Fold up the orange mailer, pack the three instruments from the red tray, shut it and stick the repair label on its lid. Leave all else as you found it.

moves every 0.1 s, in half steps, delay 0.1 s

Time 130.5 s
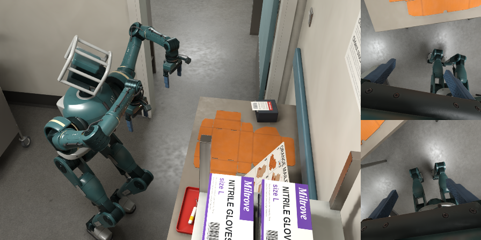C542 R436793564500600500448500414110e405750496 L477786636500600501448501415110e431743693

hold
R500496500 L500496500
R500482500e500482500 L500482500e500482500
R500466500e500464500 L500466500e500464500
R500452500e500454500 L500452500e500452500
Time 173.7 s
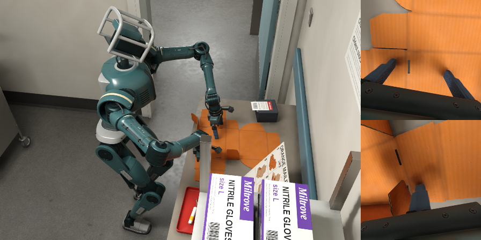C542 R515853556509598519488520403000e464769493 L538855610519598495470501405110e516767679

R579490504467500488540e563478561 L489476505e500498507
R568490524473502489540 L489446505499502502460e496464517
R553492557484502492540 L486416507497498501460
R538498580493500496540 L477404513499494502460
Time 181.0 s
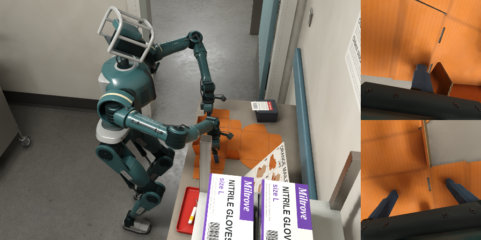C542 R533854569517599498488500401110e483769514 L525854628503598478485479403000e507763703

R499530497 L575490528521506502500
L595486534525508502500
R499532497 L593490533525508502500
L596492526518506502500
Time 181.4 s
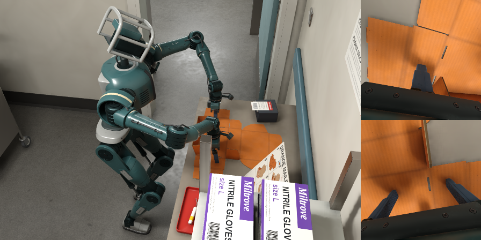C542 R533854569517598498488500401110e483769514 L537852633501599490482490402000e509761699

L598498515511504502500
L601504507506502502500
L594508500503500499500
L560516499
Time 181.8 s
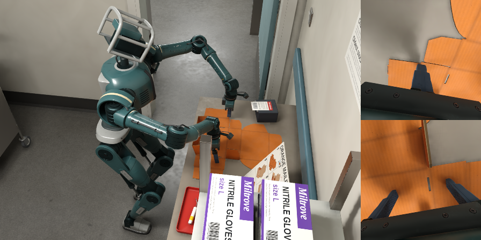C542 R533854569517598498488500401110e483769514 L557851637499600499479499402000e513764689

L524524499
L506526499
L503522499
L503516499
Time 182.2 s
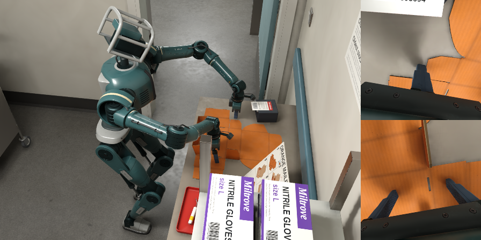C542 R533854569517598498488500401110e483769514 L564854637500600500479500402000e515768684

L503514499
L503510499
hold
hold
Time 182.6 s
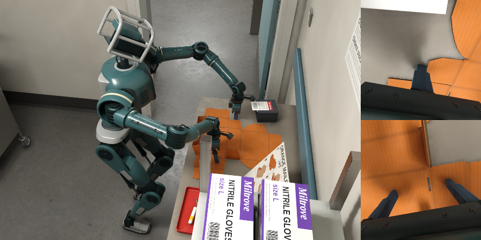C542 R533854569517598498488500401110e483769514 L564856637500600500479500402000e515769683

L503504499
L503502499
L501502491
L500502486
L499502483
L499502483
L499502483
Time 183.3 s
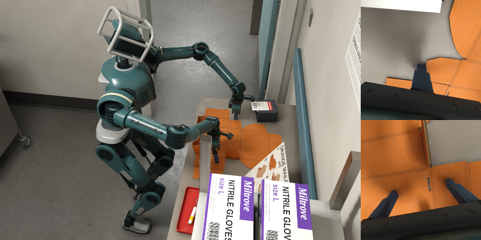C542 R533854569517598498488500401110e483769514 L564856636500600501479501402000e515769682

hold
L498502484
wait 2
L499502490
L500502493
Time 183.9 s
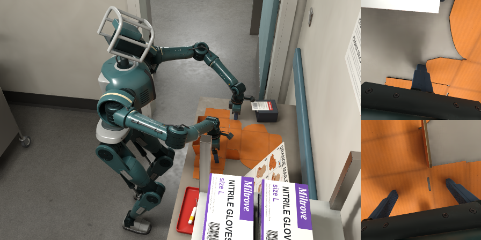C542 R533854568517599498488500401110e483769514 L564856636501600502480502402000e515769682

L500496493e499488502
L500488493e501484503
L499480490
L499476487
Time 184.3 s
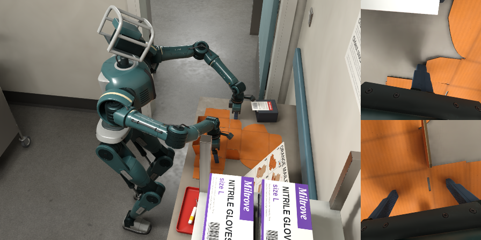C542 R533854568517598498488500401110e483769514 L564854636501600501479501402000e515767682

L497470483491500503500
L497470479482502505500
L496474473477502506500
L495476468471502507500
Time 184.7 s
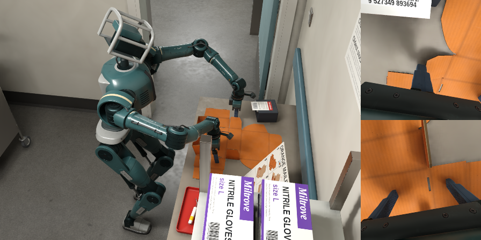C542 R533854568517598498488500401110e483770514 L564848634499600495479495402000e514765685

L492482458468500508500
L491488453466500508500
L490494447468502508500
L493490452474500507500
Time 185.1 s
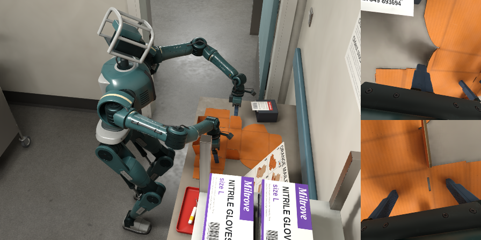C542 R533854568517598498488500401110e483770514 L562844627495597475480474406000e513767689

L491496448485500504500
L491504446
L491516446
L493524450
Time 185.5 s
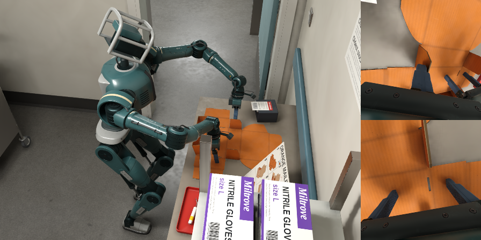C542 R533854568517598498488500401110e483770514 L560842617492593464480463409000e514769687

L493534457
L494538465
L496538473
L499532483e502510479
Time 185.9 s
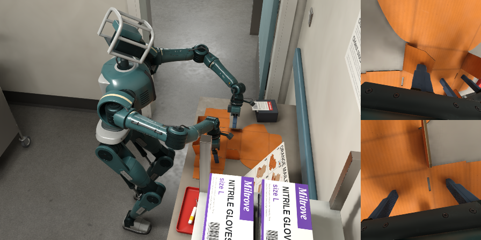C542 R533854568517598498488500401110e483770514 L558848608492593464480463409000e515773681

L501526488
L502520494
L502514497
L503508499
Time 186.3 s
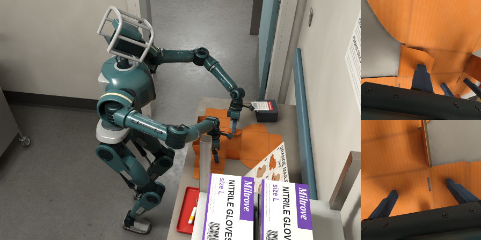C542 R533854568517598498488500401110e483769514 L557853605492593463480463409000e515775677

hold
L503504499
hold
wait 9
L503496502
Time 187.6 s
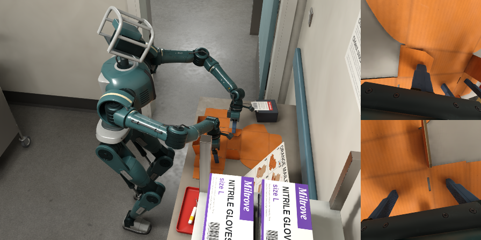C542 R533854568517598498488500401110e483769514 L557853605492593464480463409000e515775677

L504484508
L506472516
L507468522
L510468528503500499500
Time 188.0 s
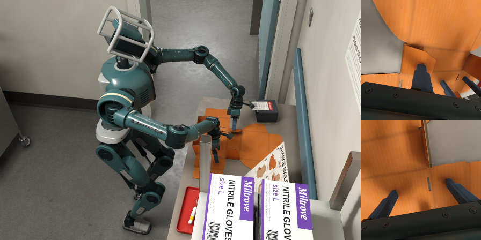C542 R533854568517598498488500401110e483769514 L557849607492593464480463409000e515773679

L511470534507500500500
L514476541513500499500
L513486545518500498500
L514496548522500496500
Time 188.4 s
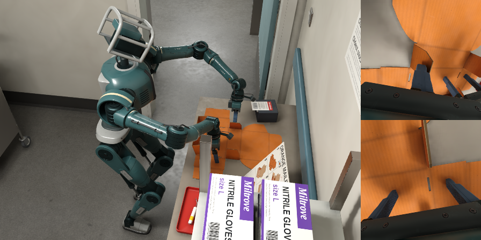C542 R533854568517598498488500401110e483769514 L559842615494595469480469407000e515768684

L512502547525500495500
L509504530517500497500
hold
L503504502502500501500
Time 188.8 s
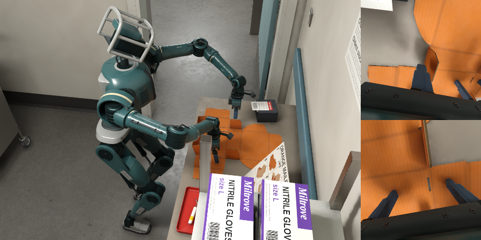C542 R533854568517598498488500401110e483769514 L561842623497598482479482404000e514764684

L503504499
L504500498502500501532
L508480498511500505500
L515460496521500509500
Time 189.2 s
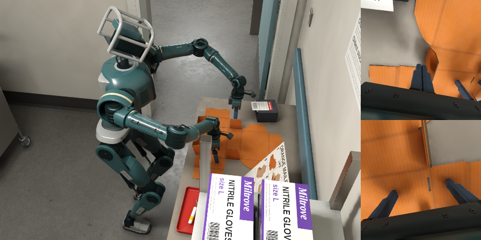C542 R533854568517598498488500401110e483769514 L561841623496599484479483404005e515764684

L522466474525500509500
L523490458525500509500
L514522464517500507500
L507540486508500503496
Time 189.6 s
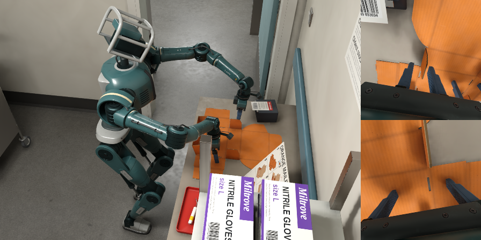C542 R533854568517598498488500401110e483769514 L565835617490600501480499402032e517762669

L504546498
L502542494
L502528494
hold
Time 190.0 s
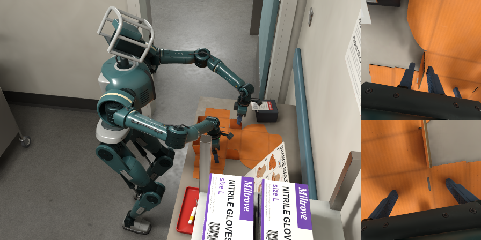C542 R533854568517598498488500401110e483769514 L565843616490599502480500402028e517767662

hold
L503504499500500500497
L504504498500500500497
L504504498500500500497
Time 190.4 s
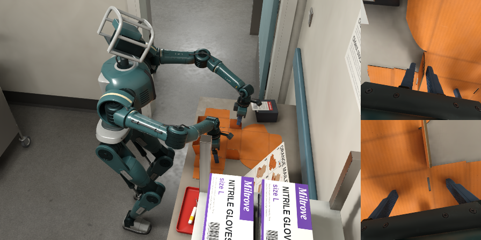C542 R533854568517598498488500401110e483769514 L565844616490599502480500402025e517768662

L503502499
L503502499499500502497
hold
L503504499500500500497
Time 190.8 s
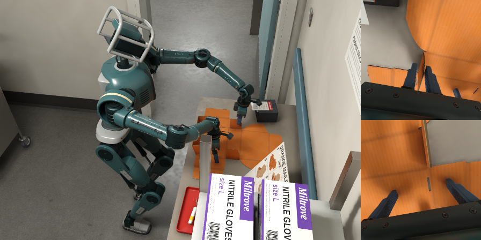C542 R533854568517598498488500401110e483769514 L565844616490599502480500402019e517768662

hold
L503504499500500500497
hold
L503504499502500501497
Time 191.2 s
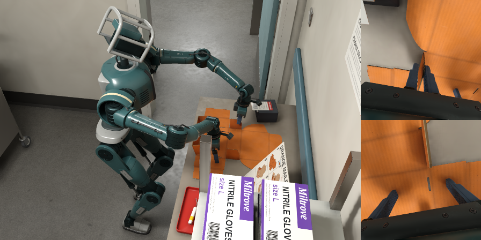C542 R533854568517598498488500401110e483769514 L565844616490600502480500402013e517768663

hold
L503504499500500500497
hold
L504502501499500502497
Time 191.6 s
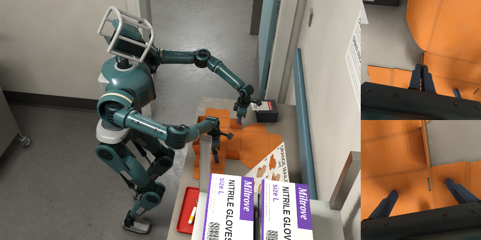C542 R533854568517598498488500401110e483769514 L565844616490600502480500402004e517768662

hold
L503502502502500501500
hold
hold
L495496504501500498506e501482513
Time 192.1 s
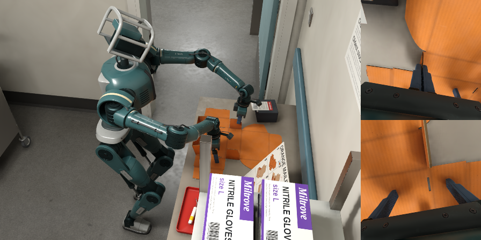C542 R533854569517598498488500401110e483769514 L565844616490600501480499402002e517768663

L486488507501500496500
L472480510502500494500
R499532497 L463478509500500493506
L455480511500502493500
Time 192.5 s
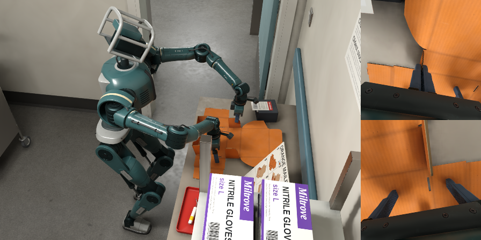C542 R533854569517599499490501401110e483769514 L561842617496600501481500402003e517763668

L452486511500502493500
L458494508498502482506
R499532494498504499500 L467498507497502472500
L472502506496502466500
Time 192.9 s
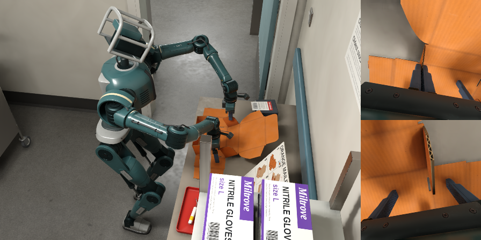C542 R533854569517598499491500400110e483769514 L553839619513599497481500402003e515754681

L475504505494500465500
L477508506493500464500
L478512507494502465500e493512532
L477516509494500465500e496530531
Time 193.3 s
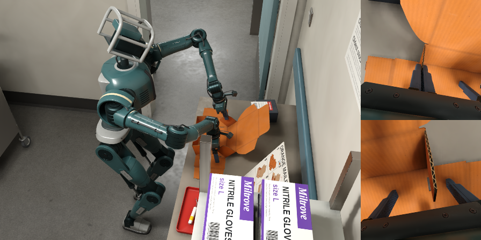C542 R533854569518598499491500400110e483769514 L548839619537593492480500402003e513751686

L480518508494500465500
R500532493 L480522508494498465500
L483526508494498465500
L484530509494498465500
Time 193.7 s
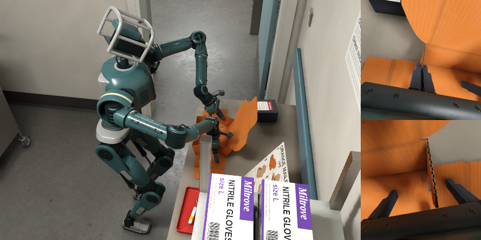C542 R533854569518598499491500400110e483769514 L544840620562578487480500402003e512757691

L486532507495498468500e512520467
L491536506e514496454
L499540504502498501500e508500469
L508546506504498515500e501516498
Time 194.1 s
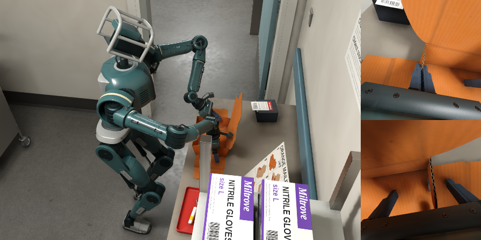C542 R533854569519598499491500400110e483769514 L540843620576563484479500402003e514761686

L514550504506498521500e498530511
L518550502506498523500e496530517
L519552503504498522500e496534514
L521550502503498517500
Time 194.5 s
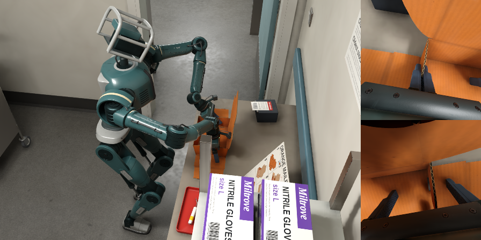C542 R533854569519598499490501401109e483769515 L541848620568572486479500402003e514764688

L521548502503498514500
L521544502502498511500
L519542503502500508500
hold
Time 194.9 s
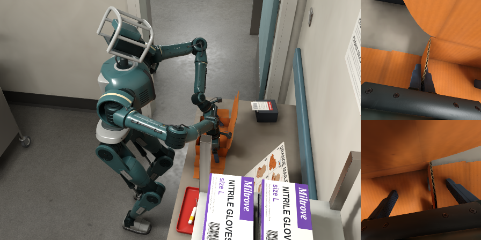C542 R533854569519598498490500401109e483769515 L543852620561578487480500402003e513766688

L511530505
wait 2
R497518493 L508526506500498500490
R496500495
R494462498499504504500
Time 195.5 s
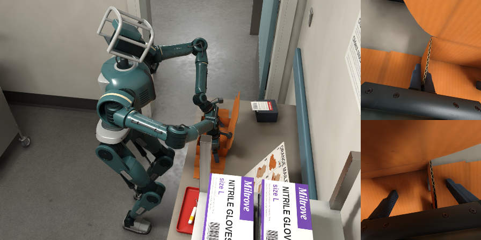C542 R533854569518598498490500401110e483769515 L544853619560579487479499402003e514766688

R494420506499506502500
R492396502500506500500
R487402491501506498460e479438474
R484428473503506488460
